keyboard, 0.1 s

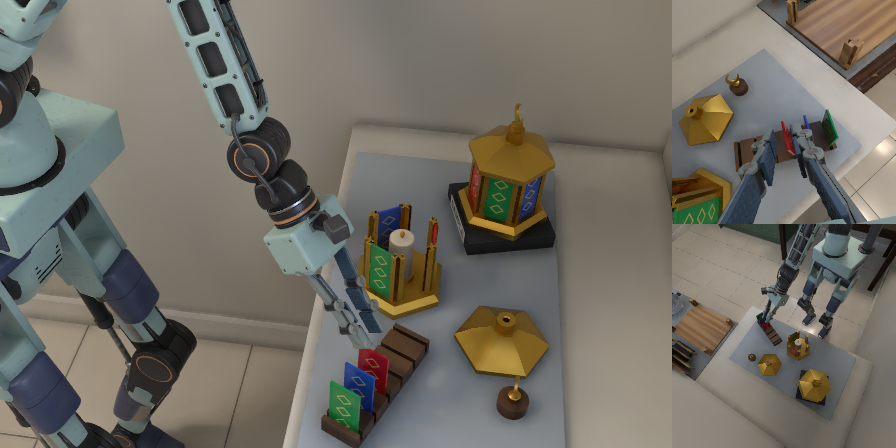R 40 911 717, 47 81 -34, -56 -3 -83, 22. Base. Camera 1073, 0 71 71, 100 0 0

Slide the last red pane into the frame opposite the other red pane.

> d2 f8 s2
